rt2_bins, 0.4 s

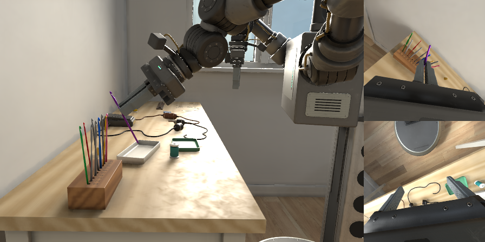R 316 9 983, 0 0 -100, 0 100 0, 110. L 521 529 963, 74 25 -62, 55 -75 36, 5. Camera 278 1077 1056, 21 -96 -20, -97 -22 2

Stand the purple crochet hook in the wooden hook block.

0 128 128 128 128 128 128 0 128 138 125 162 105 108 255
